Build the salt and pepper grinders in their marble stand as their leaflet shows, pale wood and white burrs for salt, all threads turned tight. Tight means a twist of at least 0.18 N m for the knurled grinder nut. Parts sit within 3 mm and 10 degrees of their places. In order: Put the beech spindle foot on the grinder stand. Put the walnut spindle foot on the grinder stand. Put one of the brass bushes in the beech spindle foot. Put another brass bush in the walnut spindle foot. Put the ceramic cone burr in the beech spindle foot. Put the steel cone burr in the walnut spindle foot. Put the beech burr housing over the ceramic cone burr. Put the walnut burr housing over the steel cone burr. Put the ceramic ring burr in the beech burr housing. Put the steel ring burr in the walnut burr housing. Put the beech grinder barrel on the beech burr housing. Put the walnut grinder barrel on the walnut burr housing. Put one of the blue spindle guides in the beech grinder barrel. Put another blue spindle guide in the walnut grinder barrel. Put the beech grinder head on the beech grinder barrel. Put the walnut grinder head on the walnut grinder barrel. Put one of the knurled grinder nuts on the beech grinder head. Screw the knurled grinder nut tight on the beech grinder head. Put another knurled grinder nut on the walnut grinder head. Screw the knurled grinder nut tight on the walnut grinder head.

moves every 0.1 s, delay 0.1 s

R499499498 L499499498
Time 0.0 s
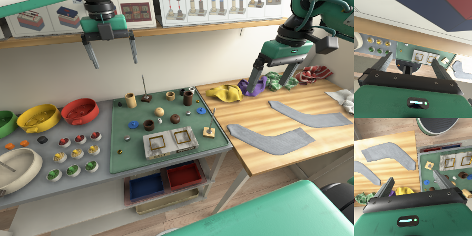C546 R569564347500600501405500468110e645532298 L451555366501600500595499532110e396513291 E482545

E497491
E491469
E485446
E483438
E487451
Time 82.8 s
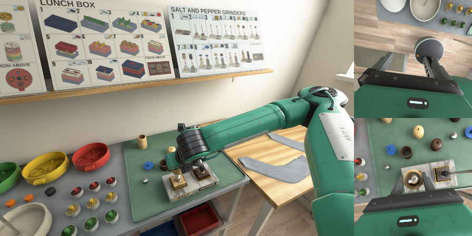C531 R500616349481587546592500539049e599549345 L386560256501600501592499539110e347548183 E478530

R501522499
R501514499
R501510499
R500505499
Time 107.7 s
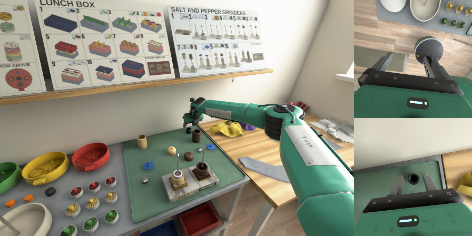C531 R517629447480587546592500539052e587562351 L387561256500600501592499539110e347548183 E478530

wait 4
R500504498
R499510498
R500512498500499499500
R500509499
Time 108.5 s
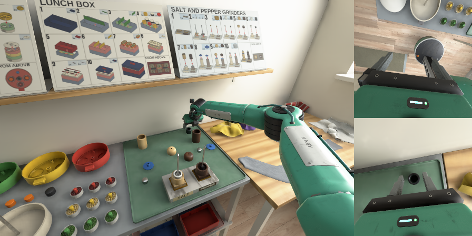C531 R516632446481587546592500539052e586564351 L387561256500600501592499539110e347548183 E478530

hold
hold
hold
R501499499
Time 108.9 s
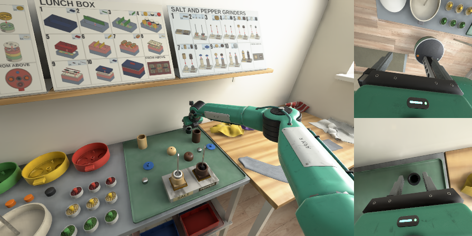C531 R516634446481587546592500539052e586564351 L387561256500600501592499539110e347548183 E478530

R501499499500500501460
R501499499500500500460
R501499499500500500460
R500499499500500500490
R501499499500500500490
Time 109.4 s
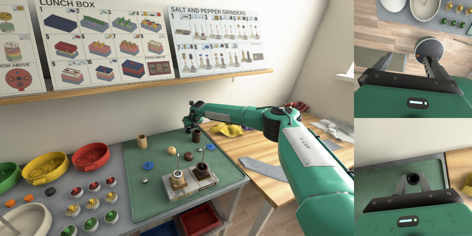C531 R516634446481587546592500539035e586564351 L387561256500600501592499539110e347548183 E478530

R501499499501500500490
hold
hold
hold
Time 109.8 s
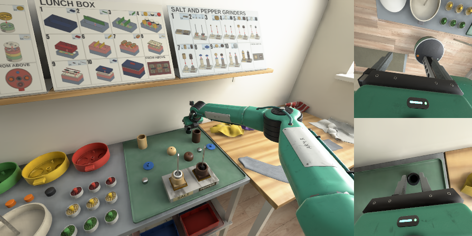C531 R516634446481587546592500539035e586564351 L387561256501600501592499539110e347548183 E478530

hold
R500488499
R501476498
R502465492
R504462482
R506461467500500501500
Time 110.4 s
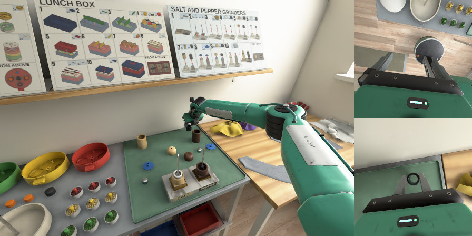C531 R517624444481586546592499539035e591559349 L387561256501600501592499539110e347548183 E478530

R508464452e535478484
R511469443
R511471440499500500500
R511473440
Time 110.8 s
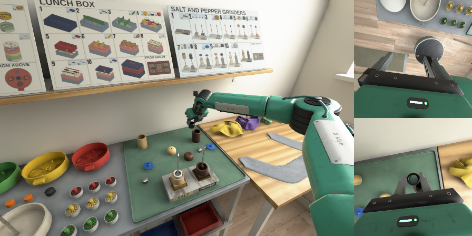C531 R520611428480586547592500539035e603552344 L387560256501600501592499539110e347548183 E478530

R510473440
R509472441e529492478
R509469441499500500500e524490479
R507467442
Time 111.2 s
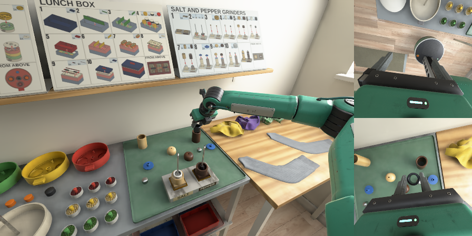C531 R524600404480586547592500539035e618549334 L386560256501600501592499539110e347548183 E478530

R504464443
R502460446
R500459450
R498462454e503486493
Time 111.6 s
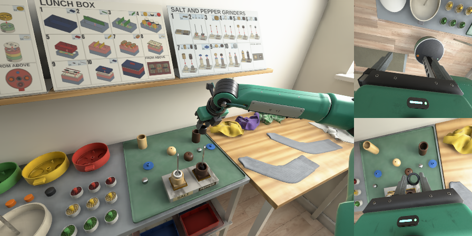C531 R527585381480586547592500539035e626546326 L386560256500600501592499539110e347548183 E478530

R496470458e499486496
R497489466e500492497
R498508474
R499521485
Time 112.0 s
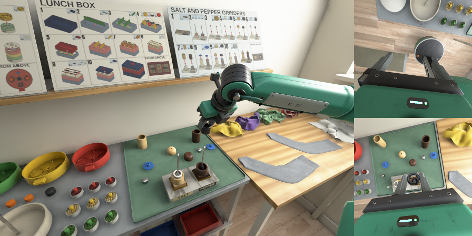C531 R526575363481586547592500539035e628542324 L386561256501600501592499539110e347548184 E478530

R500525492
R500519496
R500511498
R500504499
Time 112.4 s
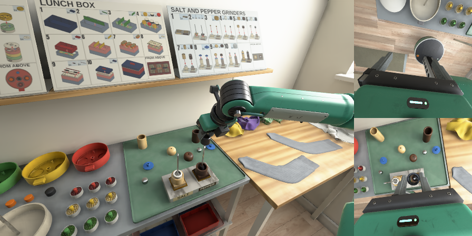C531 R526583360481587546592500539035e628545324 L386561256500600501592499539110e347548183 E478530

hold
hold
hold
hold
R501507499
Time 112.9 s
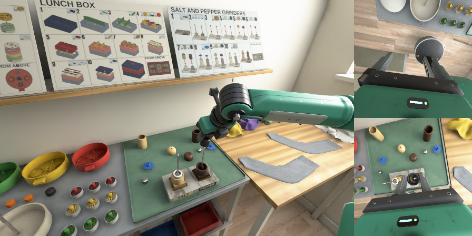C531 R525585360481587546592500539035e629545324 L386561256500600501592499539110e347548183 E478530

R501517499
R501530499
R501539499e500510502
R501544499
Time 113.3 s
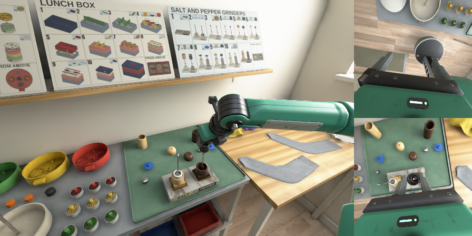C531 R526596360481587546592500539035e629549324 L386561256500600501592499539110e347548183 E478530

R501543499
R501537498
R501528498
R500519499
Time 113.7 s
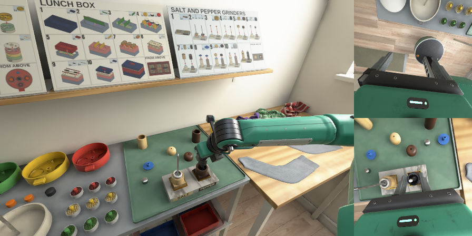C531 R526612360480587546592500539035e629554325 L386561256500600501592499539110e347548183 E478530

R500513499
R500510499
R501509499
R501509499e497500502
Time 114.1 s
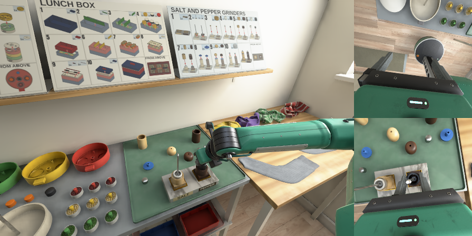C531 R525617360480587546592500539035e628556326 L386561256500600501592499539110e347548183 E478530

R501508499
R500504499
hold
hold
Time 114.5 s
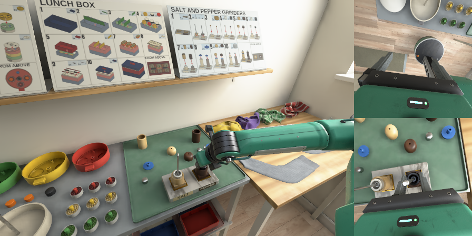C531 R525620360480587546592500539035e628556327 L386561256500600501592499539110e347548183 E478530

R501499499
R501499499500500500531
hold
hold
hold
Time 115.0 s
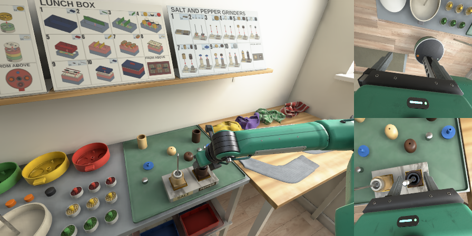C531 R525620360480587546592500539066e628556327 L386561256500600501592499539110e347548183 E478530

hold
hold
R500487499
R499473500
R494459504
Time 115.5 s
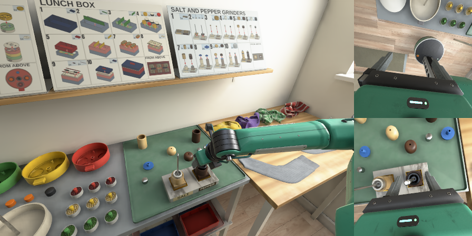C531 R525617360480587546592500539066e628555326 L386561256500600501592499539110e347548183 E478530

R487455509e488480508
R473465519e472478521
R461483527e458482531
R451500533e449487536
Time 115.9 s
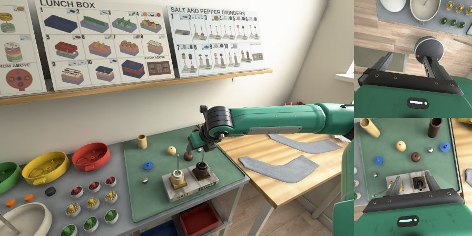C531 R517602366481587546592500539066e623548330 L386560256500600501592499539110e346548184 E478530

R448510536e444494535
R447514537e443499532
R446515537e442501528
R446515538
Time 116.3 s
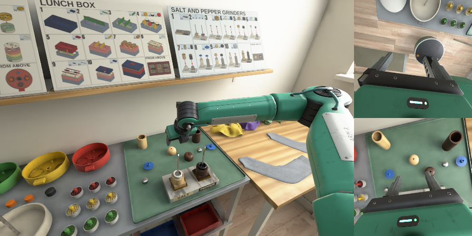C531 R495606380481587545592500539066e601545344 L386561256500600501592499539110e347548183 E478530

R446516538
R446515538
R446516537e439511513
R448515536
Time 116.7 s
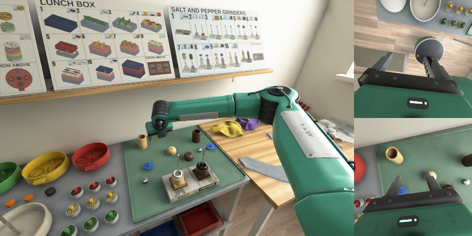C531 R472612396481587545592500539066e577548352 L387561256500600501592499539110e347548183 E478530

R451513534
R462511528
R472508521
R483504514
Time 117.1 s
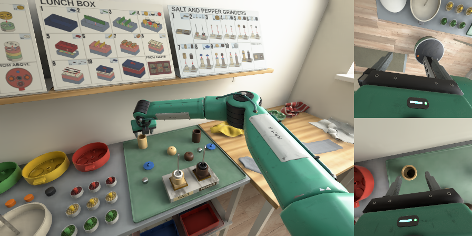C531 R453618408481587545592500539066e554553354 L387560256501600501592499539110e347548183 E478530

R491502508
hold
R501500500501500500500
hold
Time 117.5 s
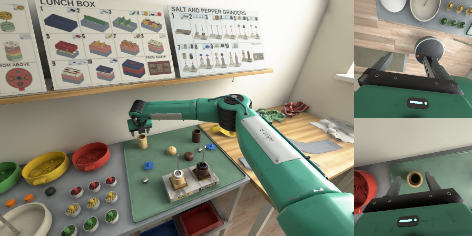C531 R449619411480587545592500539066e547555354 L387560256501600501592499539110e347548183 E478530

hold
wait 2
R502499500
hold
R502499500
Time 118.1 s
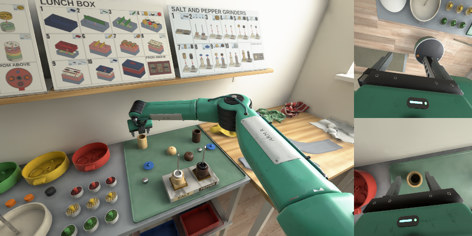C531 R449619411481587546592500539066e547555354 L387560256501600501592499539110e347548183 E478530

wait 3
R502506499
R503514499
R503520499
R502520499
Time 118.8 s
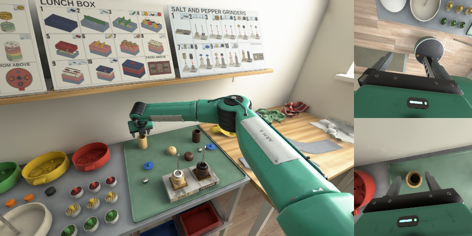C531 R450622411481587546592500539066e547556354 L387560256501600501592499539110e347548183 E478530

R501516499
R501512499
hold
hold
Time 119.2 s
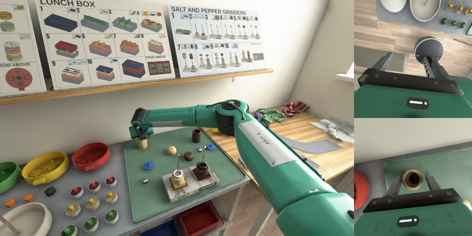C531 R450629411481587546592500539066e547560354 L387560256501600501592499539110e347548183 E478530

hold
hold
R501499499501500500460
R501499499501500500460
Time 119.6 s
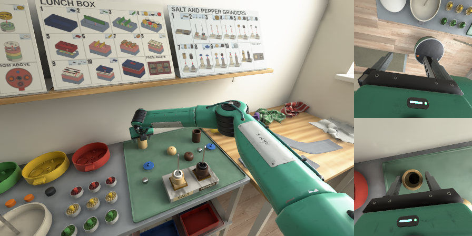C531 R450629411481587546592500539066e546561354 L387560256501600501592499539110e347548183 E478530

R501499499500500500460
R502499499500500500460
R502499500500500500490
R502499500500500500490
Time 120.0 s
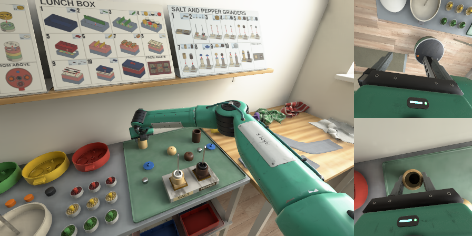C531 R450629411481587546592500539048e546561354 L387560256501600501592499539110e347548183 E478530

R501499499500500500490
hold
hold
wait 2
R501488500500500501500
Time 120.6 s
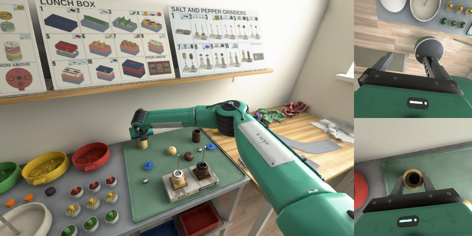C531 R450629411481587546592499539048e546561354 L387560256501600501592499539110e347548183 E478530

R502477499
R505467494e505481500
R509466485
R517466471
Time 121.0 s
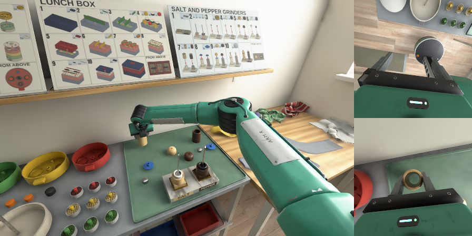C531 R450622410480586546592500539048e548556354 L387561256501600501592499539110e347548183 E478530

R525471457
R530474449
R531478446
R531479446e533481493
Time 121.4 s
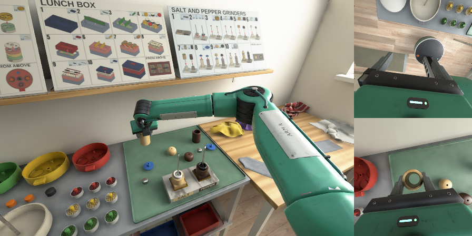C531 R459610395480586547592500539048e562548354 L387561256501600501592499539110e347548183 E478530

R532478447e531482492
R533475449e531481490
R534471452499501500500
R536466457
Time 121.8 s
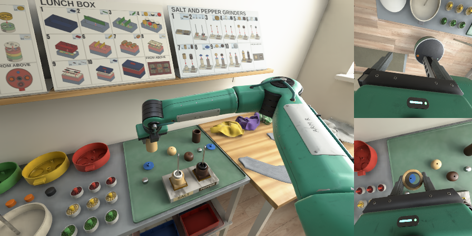C531 R472600374480586547592500539048e576539351 L387561256501600501592499539110e347548183 E478530

R537462461
R537459467
R536459472e534483481
R534466476e531487482
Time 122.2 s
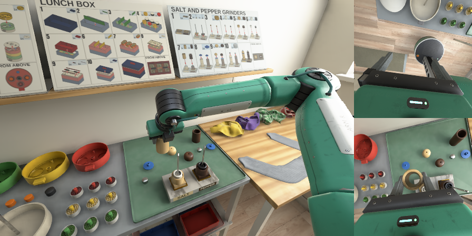C531 R487585358480586547592500539048e590533345 L387560256501600501592499539110e347548183 E478530

R529478480e526495486
R521496486499500499500e518502492
R513509492e510505497
R506513496
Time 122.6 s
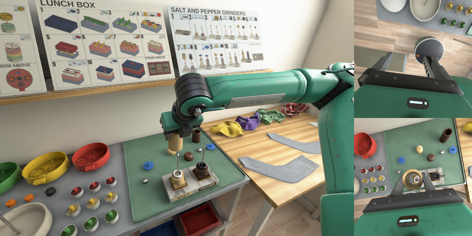C531 R499577350481586547592500539048e602530339 L386560256501600501592499539110e347548184 E478530

R503509498
hold
R501501499
hold
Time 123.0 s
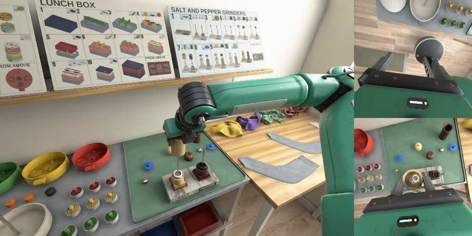C531 R500581349481587546592500539048e603532339 L386561256501600501592499539110e347548183 E478530

hold
R501499499
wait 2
R501507499
R501516499
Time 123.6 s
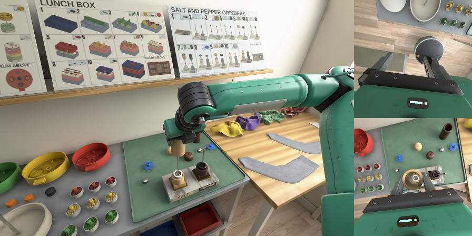C531 R500581349481587546592500539048e603532339 L386561256501600501592499539110e347548183 E478530

R501528500
R501535500e497514506
R501540499e496517507
R501540498e496519508
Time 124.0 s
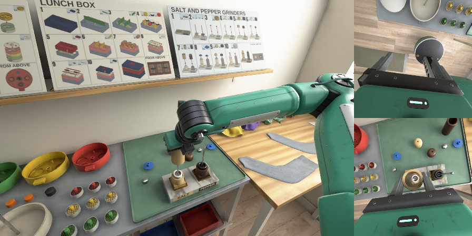C531 R500595349481587546592500539048e602538341 L386560256501600501592499539110e347548183 E478530

R501534499e496517507
R501527499e495512505
R501518499
R500513499
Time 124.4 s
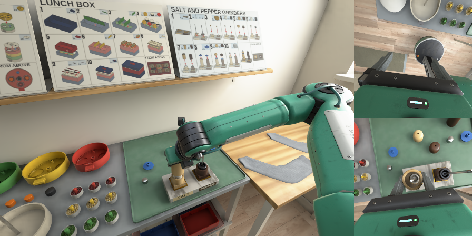C531 R500607349481587546592500539048e600542343 L386561256501600501592499539110e347548183 E478530

R500509499
R501508499
hold
R501501500
